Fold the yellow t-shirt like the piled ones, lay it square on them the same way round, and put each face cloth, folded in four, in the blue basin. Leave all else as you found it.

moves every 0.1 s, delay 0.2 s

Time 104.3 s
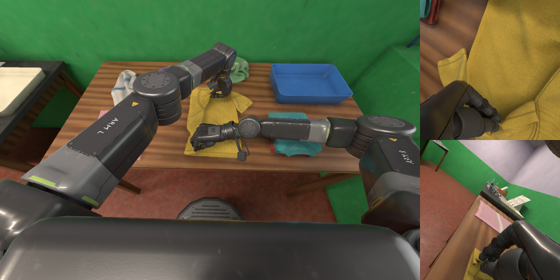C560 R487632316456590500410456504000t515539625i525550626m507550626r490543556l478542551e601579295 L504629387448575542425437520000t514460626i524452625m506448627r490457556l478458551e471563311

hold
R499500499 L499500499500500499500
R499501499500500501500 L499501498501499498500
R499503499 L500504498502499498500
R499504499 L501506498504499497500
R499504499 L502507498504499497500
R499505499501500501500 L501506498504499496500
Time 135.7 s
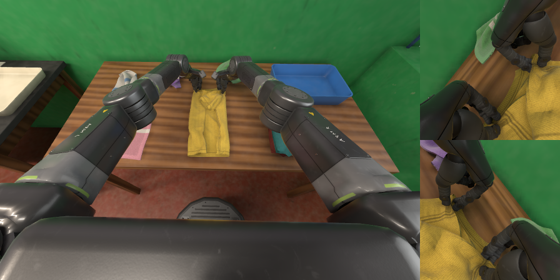C560 R515638406500600500457500590003t515532625i524549625m507550627r490540566l479539559e547572312 L483638408500600500455500411003t515466625i525450626m507446626r490460566l478460560e450572314

Rt505537482i495485492m498484489r500500497l501500497 Lt501490498i498504499m499504498
Rr500500497 Lt503477492i496510496m498509494r500499498l500500498
Ri493488494r500500497l501501498 Lt504465485i494515493m498514490r500500497
Rr500500497l500500498 Lt505463482i493517492m499517490l501500497
Rm498484491r500500497l500500498 Lr500500497
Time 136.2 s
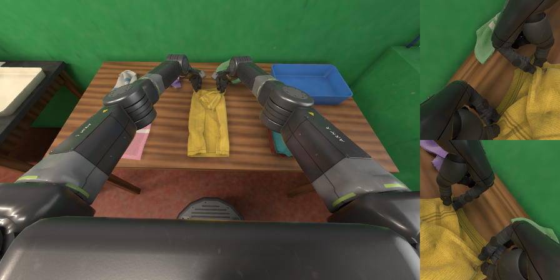C560 R515639406500600500457500590000t515539624i526547624m506550625r490540562l479540556e547572312 L483638408500600500455500411000t514464624i525453625m505450625r490460564l478460558e450572314

Ri494486493l500500498 Lr500500497l501499498
Rt505533483r500501497l500501498 Lt506464482m499515490l501500498
Rl500501498 Lr500500497l500500498
Ri495485493l500501498 Ll500500498
Rr500501498 Lr500499497l500500498
R502499498l500501499 L499500498t505464482l500499498
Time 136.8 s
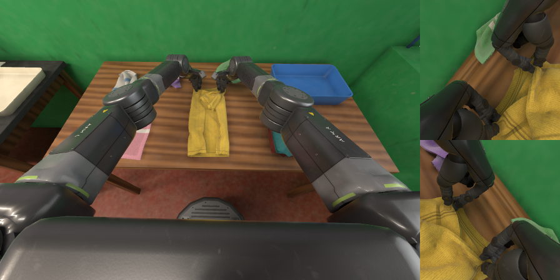C560 R515639406500600500457500590000t515539624i524548625m507550625r490541558l478541552e547572312 L483638408500600500455500411000t514463624i524452625m506451625r490460560l479460555e450573314

R502497497501500500500t505534483m498484490r500501499 L499497497501500500500r500499498l500499498
R502493495502500500500r499502499 L498492495502500500500
R502487492503500500500i495484492 L498487492503500500500m498516490r499499499l500499499
R502482490504500500500 L498482490504500500500l500499499e464494500
R502480490504500500500 L499480489504500500500r499499499
